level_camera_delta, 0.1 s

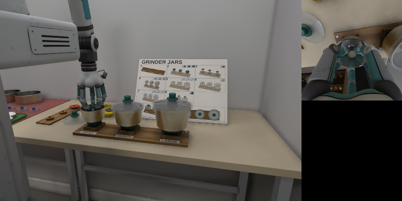R -244 241 765, 0 100 -1, 23 -1 -97, 25, tips 0 -20 146, 20 -6 147, 12 17 147, -11 17 147, -18 -6 146. Base. Camera 346, 0 27 96, 100 1 0

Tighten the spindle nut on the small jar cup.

R500497500500453500505t500498499i501499499m501501499r499501500l497499500 B500500500
